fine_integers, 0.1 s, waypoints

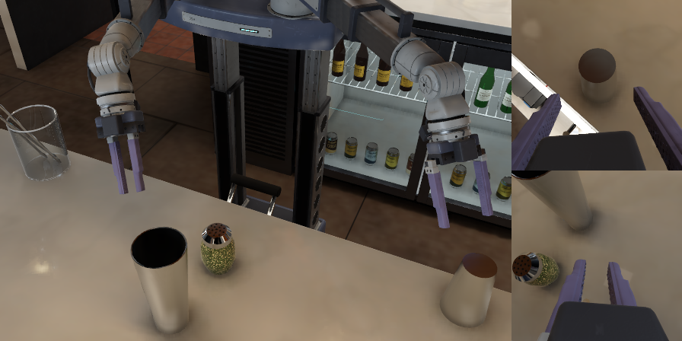R 789 144 1257, 46 39 -80, 32 -91 -26, 24. L 601 725 1256, 42 42 -81, 71 -71 0, 80. Camera 1365 682 1907, -70 -34 -63, -43 90 -1
78873,14354,125745,-26717,-3504,-7520,2363,60135,72451,125593,-25668,-10665,-8446,8000

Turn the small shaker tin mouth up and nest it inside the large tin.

78853,14307,122235,-26709,-3506,-7529,2363,60162,72419,121879,-25671,-10670,-8438,8000
